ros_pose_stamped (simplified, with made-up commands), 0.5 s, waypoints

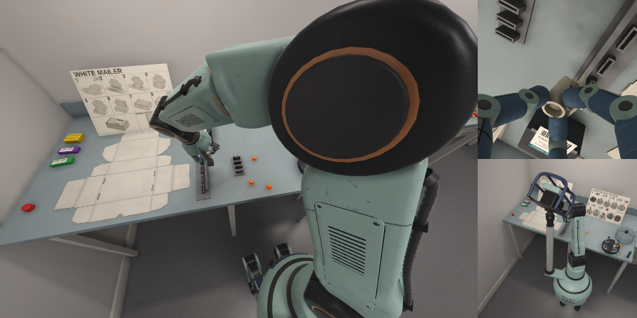R 447 190 1008, 29 -24 -93, 24 95 -17, 17, tips 0 -17 146, 12 7 145, -16 10 146. Base. Head -17 53. Camera 45 189 1477, 57 -18 -80, -29 -96 0
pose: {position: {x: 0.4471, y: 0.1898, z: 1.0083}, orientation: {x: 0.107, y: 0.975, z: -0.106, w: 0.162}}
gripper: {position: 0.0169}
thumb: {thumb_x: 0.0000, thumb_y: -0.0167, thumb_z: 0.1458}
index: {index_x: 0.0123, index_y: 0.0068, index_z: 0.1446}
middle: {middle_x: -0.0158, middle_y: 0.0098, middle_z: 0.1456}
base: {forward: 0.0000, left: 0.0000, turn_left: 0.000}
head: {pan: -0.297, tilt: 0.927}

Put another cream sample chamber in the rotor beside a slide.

pose: {position: {x: 0.4199, y: 0.0531, z: 1.0486}, orientation: {x: 0.221, y: 0.957, z: -0.120, w: 0.144}}
gripper: {position: 0.0016}
thumb: {thumb_x: 0.0000, thumb_y: -0.0038, thumb_z: 0.1393}
index: {index_x: -0.0001, index_y: 0.0006, index_z: 0.1382}
middle: {middle_x: -0.0006, middle_y: -0.0023, middle_z: 0.1360}
